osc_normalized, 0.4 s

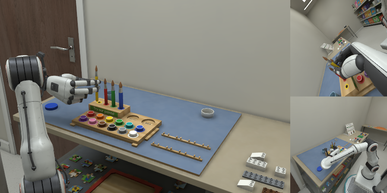R 569 135 168, 78 -61 -18, -61 -79 1, 7, tips 21 51 176, 34 78 178, 9 79 178, -14 60 79, -31 59 72. Base. Camera -509 -580 677, 84 37 -41, 41 -91 1

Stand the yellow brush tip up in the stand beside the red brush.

[0.200, 0.121, -0.067, -0.032, -0.053, -0.016, 1.00, 0.000, 0.000, 0.000, 0.000, 0.000, 0.000, 0.000, 0.000, 0.000, 0.000, 0.000, 0.000, 0.000, 0.000, 0.000, 0.000, 0.000, 0.000]
